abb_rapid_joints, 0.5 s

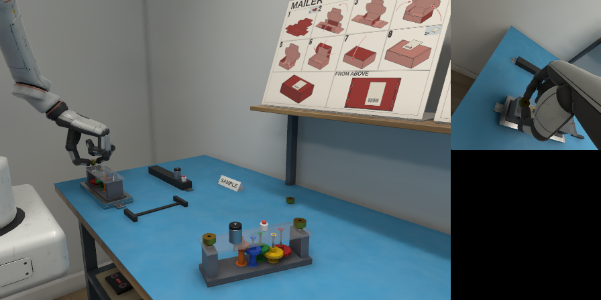R joints -68 27 112 -72 55 106, 395 456 75, 4 0 -100, 98 -18 4, 6, tips 20 47 155, 27 84 157, 9 63 98, -14 59 88, -31 58 79. Torso joints 528. Base. Camera 93 -605 361, 61 76 -23, 78 -62 -1
MoveAbsJ [-67.5,27.2,111.8,-71.6,55.4,106.1], vmax, fine, tool0;
g_MoveTo 5.8;
Set_thumb [20.5,46.5,154.7];
Set_index [27.4,83.8,156.8];
Set_middle [8.8,63.4,98.2];
Set_ring [-14.1,59.3,88.4];
Set_little [-31.0,57.7,79.3];
Set_torso [528.2];
Set_base [0.0,0.0,0.0];

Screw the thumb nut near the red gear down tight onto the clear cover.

MoveAbsJ [-67.6,27.4,111.5,-71.6,55.6,105.9], vmax, fine, tool0;
g_MoveTo 13.6;
Set_thumb [21.0,41.1,154.9];
Set_index [29.5,89.5,156.9];
Set_middle [8.8,63.4,97.7];
Set_ring [-14.1,59.3,88.6];
Set_little [-30.7,57.7,79.3];
Set_base [0.0,-0.1,0.0];
